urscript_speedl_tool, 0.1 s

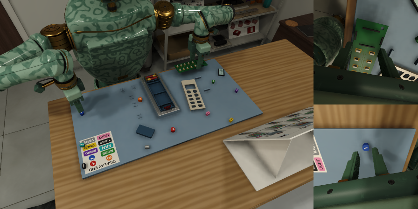R -294 604 479, 0 100 0, -57 0 82, 26. L 184 615 751, -1 100 0, 37 0 -93, 53. Base. Camera 1468, 0 78 63, 100 0 0

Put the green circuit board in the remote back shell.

speedl(in_tool([0.000, 0.000, 0.000, 0.00, 0.00, 0.00]), a=5) # right
rq_move(194) # right
speedl(in_tool([-0.076, 0.054, -0.066, -0.01, 0.01, 0.62]), a=5) # left
rq_move(155) # left
set_base([0.000, 0.000, 0.00])
